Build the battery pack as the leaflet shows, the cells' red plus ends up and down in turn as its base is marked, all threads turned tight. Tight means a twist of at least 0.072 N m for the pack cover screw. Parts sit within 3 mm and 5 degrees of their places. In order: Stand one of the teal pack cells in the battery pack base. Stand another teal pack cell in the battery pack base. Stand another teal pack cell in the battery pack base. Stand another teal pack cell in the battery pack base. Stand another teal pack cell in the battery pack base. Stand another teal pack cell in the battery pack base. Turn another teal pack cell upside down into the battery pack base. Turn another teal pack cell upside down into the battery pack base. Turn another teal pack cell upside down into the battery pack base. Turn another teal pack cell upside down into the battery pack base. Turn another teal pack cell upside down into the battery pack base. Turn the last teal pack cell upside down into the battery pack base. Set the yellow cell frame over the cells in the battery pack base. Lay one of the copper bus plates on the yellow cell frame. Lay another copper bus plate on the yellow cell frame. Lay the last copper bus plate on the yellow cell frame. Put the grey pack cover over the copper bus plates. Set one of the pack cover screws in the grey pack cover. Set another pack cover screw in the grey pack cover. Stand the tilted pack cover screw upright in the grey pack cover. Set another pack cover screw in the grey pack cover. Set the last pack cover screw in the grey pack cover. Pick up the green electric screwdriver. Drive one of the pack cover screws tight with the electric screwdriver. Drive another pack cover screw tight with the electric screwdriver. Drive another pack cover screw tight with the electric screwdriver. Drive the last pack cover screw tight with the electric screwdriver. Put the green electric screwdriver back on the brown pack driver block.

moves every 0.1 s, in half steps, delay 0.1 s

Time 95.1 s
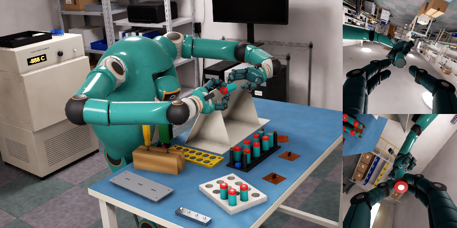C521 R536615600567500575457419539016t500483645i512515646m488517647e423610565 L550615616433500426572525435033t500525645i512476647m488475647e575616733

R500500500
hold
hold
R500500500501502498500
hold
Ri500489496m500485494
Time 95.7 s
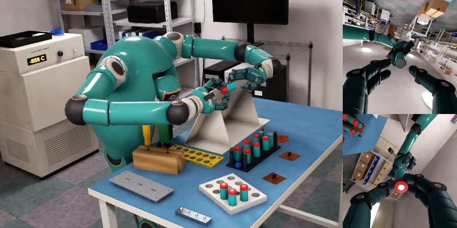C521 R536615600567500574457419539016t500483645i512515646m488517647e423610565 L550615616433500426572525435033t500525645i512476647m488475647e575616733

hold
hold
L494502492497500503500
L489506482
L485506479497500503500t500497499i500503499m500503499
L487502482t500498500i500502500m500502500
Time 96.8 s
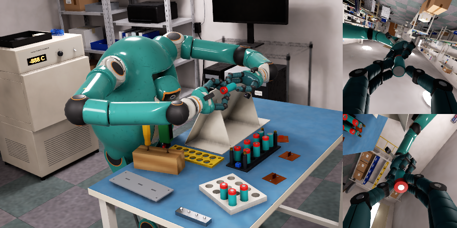C521 R536615600567500574457419539016t500483645i512515646m488517646e423610565 L546615610433497426572525435021t500519644i512481646m488481646e574618728

L500500500t500498501i500503500m500503500
Li500505500m500504500
Lt500495500m500505500
Lt500495500i500504500m500504500
Lt500500499i500505500m500505500
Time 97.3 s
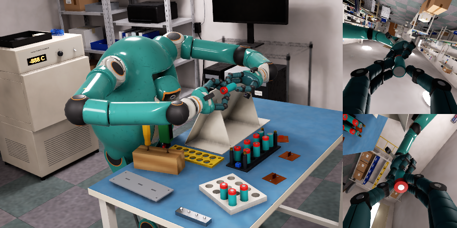C521 R536615600567500574457419539016t500483645i512515646m488517646e423610565 L546615610433497426572525435020t500520646i512483647m488482647e574618728

Lt500496498i500503499m500502499
Lt500489496i500507497m500507497
Lt500482493i500510495m500510495
Rt500513495i500492497m500489496 Lt500482493i500512495m500512496
Rt500504499i500497499m500496499 Lm500512496
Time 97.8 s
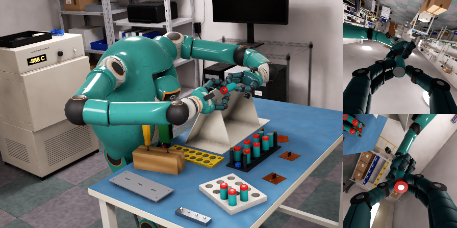C521 R536615600567500574457419539016t500483645i512515646m488517646e423610565 L546615610433497426571525435016t500518645i512484646m488483646e574618728

Rt500499500i500501500m500501500
Rt500498500i500502500m500502500
Rt500497500i500503500m500503500
Rt500496500i500504500m500504500
Ri500504500m500503500
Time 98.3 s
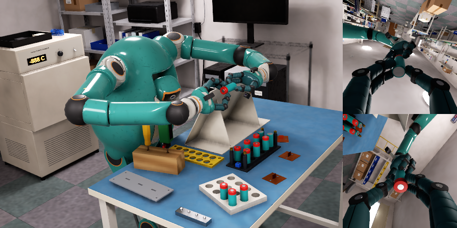C521 R536615600567500574456419539022t500479646i512518646m488520647e423610565 L546615610433497426572525435016t500517645i512484646m488483646e574618728

Ri500504500
hold
hold
R499502498 L503500503
R491504487497500503500 L514502515501500498500
R484510475494500507500 L526504526503500497500
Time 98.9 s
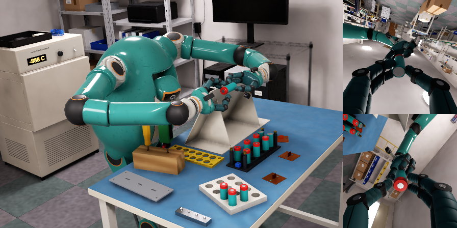C521 R535615599567501574457419540028t500477646i512522647m488522647e422610565 L547616612433498426572525435016t500517645i512484646m488483646e574618729

R492520471485500514500 L526514531510502488500
R503534470477498520500 L526524531518504480500
R510538467472498523500 L526528526524504476500
R511540468472500525500 L523530521526502474500
R509538469474502526500 L519530520527502472500
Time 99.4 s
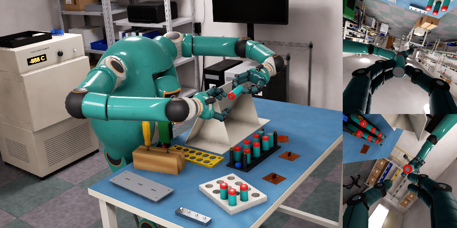C521 R536625590564528572471422556028t500477646i512522647m488523647e425604565 L554623619433522429574523437016t500517645i512484646m488483646e576607734

R509538469474500526500 L519530520527504472500
R509540469472500525500 L519532520527504472500
R510538472475500522500 L520530516524502476500
R505522483483500514500 L512516510515502486500
L503504505
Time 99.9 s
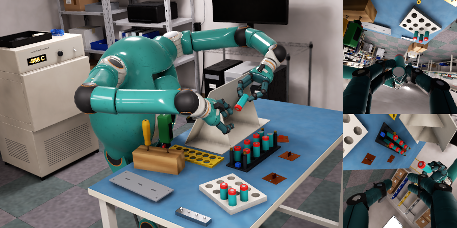C521 R538634583556553563485431571028t500477646i512522647m488523647e432601564 L559631624439549438577519440016t500517645i512484646m488483646e576597733

L498500501501500498500
hold
hold
hold
Le497478495
Le494462492
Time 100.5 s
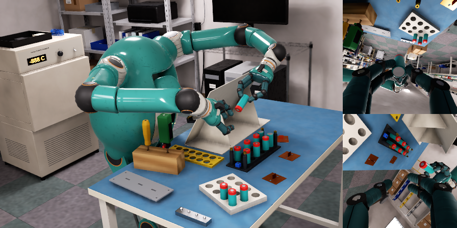C521 R538635583556555562486432572028t500477646i512522647m488523647e433600564 L559631624440551438578519440016t500517645i512484646m488483646e576596733

Le492460491
Le493464490
L500500500e491462489
Le489464486
hold
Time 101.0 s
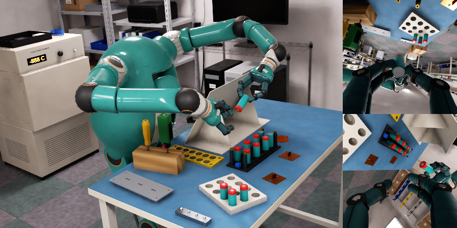C521 R538635583556555562486432572028t500477646i512522647m488523647e433600564 L559631624440551438577519440016t500517645i512484646m488483646e573585730

Le497488497
hold
Lt500485494m500513495
hold
R500500500 L500498500
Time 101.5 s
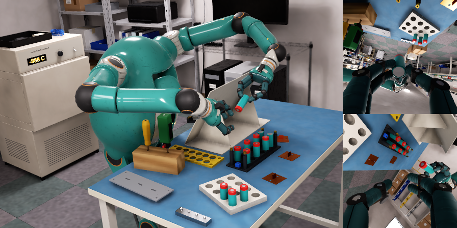C521 R538635583556555562486432572028t500477646i512522647m488523647e433600564 L559631624440551438578519440016t500517645i512484646m488483646e572582729

R504512493494500507500 L504504501503502497500
R508528479482500518500 L507510506509502490500
R510538472474502524500 L510514509512502487500
R510540472472502523500 L510514509512502487500
R510540472472500523500 L511518512515502484500
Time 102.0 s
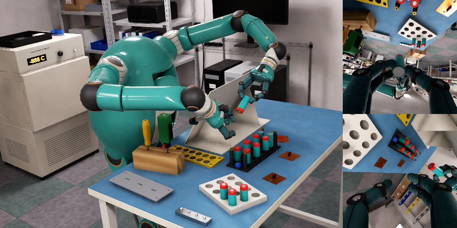C521 R539640579550567555493440579028t500477646i512522647m488523647e437599564 L560633625442557442578517440016t500517645i512484646m488483646e571579728

R511540470472500525500 L514526515521502477500
R511540470472500525500 L518530518524502474500
R510542472474500526500 L520532518527502472500
R512542472474500526500 L518532518527504472500
R513542470472500525500 L518532518527504472500
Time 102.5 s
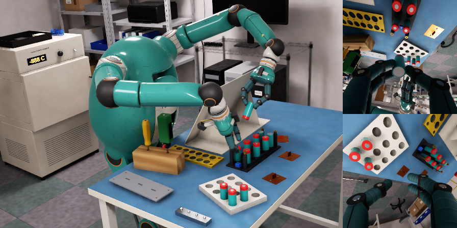C521 R542652571532588535505461592028t500477646i512522647m488523647e450598566 L565641630455578457580513441016t500517645i512484646m488483646e567572722

R511542470472500525500 L517532520527502472500
R510542472472500523500 L517532520524502474500
R512548474472500523500 L516534517524504474500e467478457
R512558474472500523500 L516534517527504472500e464482452
R509558478478500519500 L516534517527502472500e471492458
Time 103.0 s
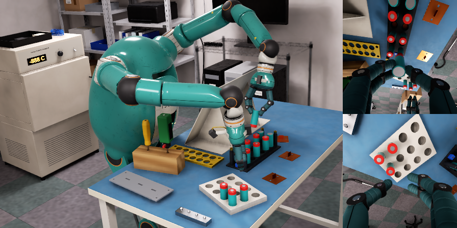C521 R545666561507599509511491599028t500477646i512522647m488523647e469600571 L571652636479596481580506440016t500517645i512484646m488483646e558565710

R504554487486500511500 L518540518524502474500e480506461
R501538496 L514540515521502477500e486514469
R500516500 L510538509515502484500e496522478
L505528506509502492500e501518488
L501516504503500497500e504510495
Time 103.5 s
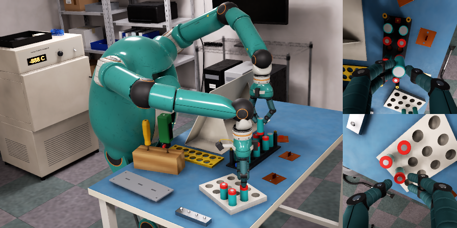C521 R545676558501600500511500599028t500477646i512522647m488523647e473603573 L575661640498600499580501440016t500517645i512484646m488483646e555567703

hold
hold
hold
hold
R501510498 L500516500499500502500
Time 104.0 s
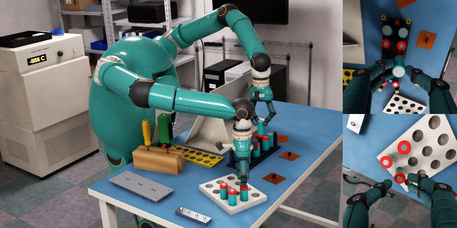C521 R545676558501600500511500599028t500477646i512522647m488523647e473604573 L575663641499600501580501440016t500517645i512484646m488483646e555569703

R499520498499500502500 L500534500
R498526499 L500550500
R500524500 L500552500
R500524500 L499550502
R500520500 L500544500
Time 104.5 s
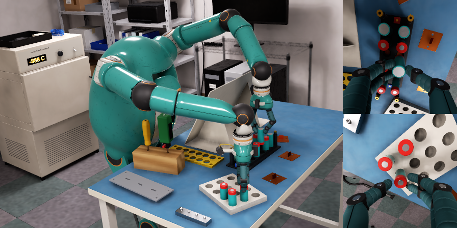C521 R545681558500600500511500599028t500477646i512522647m488523647e474606574 L575672641498600500580502440016t500517645i512484646m488483646e557574701

R500512500 L500530500e510524501
L500518500e511520505
L500512500
L500510500
hold
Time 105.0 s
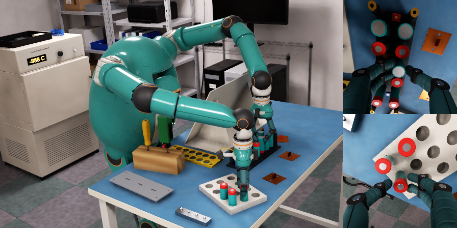C521 R545683558500600500511500599028t500477646i512522647m488523647e474608574 L575680641498600500580501440016t500517645i512484646m488483646e559581701

hold
hold
hold
Rt500505500i500496500m500496500 L500506500
Ri500495500m500495500 L500514500t500489496i500509497m500510496
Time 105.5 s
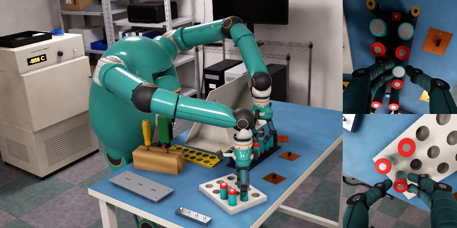C521 R545683558500600500511500599027t500478646i512522647m488522647e474608574 L575682641498600500580501440016t500517645i512484646m488483646e559581700

Rt500506500i500495500m500495500 Lt500496499i500503499m500504499
Rt500506500i500495500m500495500 Lt500501500i500499500m500499500
Rt500500499i500495500m500499500 L500502500t500502500i500498500m500498500
Rt500504498i500498499m500497499 Lt500503500i500497500m500497500
Rt500511496i500494498m500492497 Li500497500m500497500
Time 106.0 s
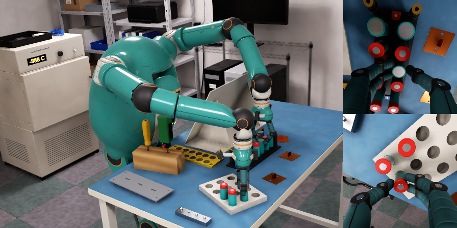C521 R545683558500600500511500599019t500481646i512516647m488519647e474608574 L575683641498600500580501440021t500520645i512482646m488481646e559582700

Rt500518493i500490496m500488495
Rt500519492i500488495m500486495 Lt500501500i500498500
Ri500487495m500485495 L500496500t500501500i500498500m500499500
Rt500517493 L500478500t500501500
L498456499498500501500t500504500i500496500m500497500
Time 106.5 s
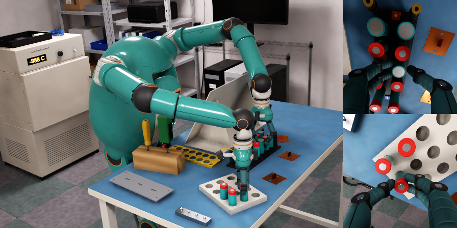C521 R545684558500600500511500599016t500484645i512516646m488518647e474608574 L575683641498600500580502440026t500522645i512479646m488479646e559582700

L495436496491500510500
R500496500 L492428493484498518500
R502478501 L490436493479496523500
R502456501 L488452490476496526500m500499500
R499430502502500499500 L486462490476498526500
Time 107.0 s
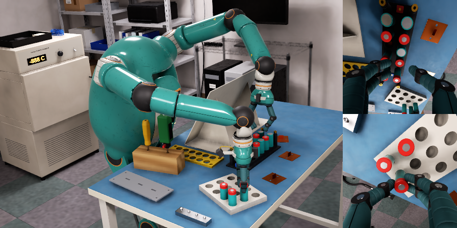C521 R545679558500600500511500599016t500484645i512516646m488518647e474605574 L572665639483597484580505441033t500526645i512475646m488476646e564575712

R498410506506500495500 L486464490476498526500
R497406518514500489500 L486464490475496528500
R497420530522500483500 L486464490475496528500
R496440534525500478500e451476482 L486464490473496528500
R496458536526500476500 L486464490473496528500
